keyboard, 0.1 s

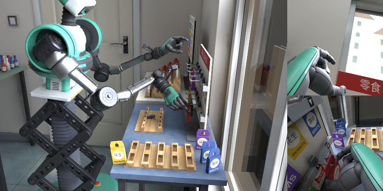R 212 475 1166, 75 66 -6, -9 1 -100, 30, tips 15 15 124, 14 77 125, 7 45 62, -10 42 56, -22 42 51. L 217 224 1455, 74 6 -67, -45 78 -42, 39, tips 15 -9 125, 14 -84 126, 6 -43 74, -10 -40 66, -22 -40 59. Base. Camera 583, 0 33 94, 100 0 0

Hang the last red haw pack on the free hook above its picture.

R> d4 x15
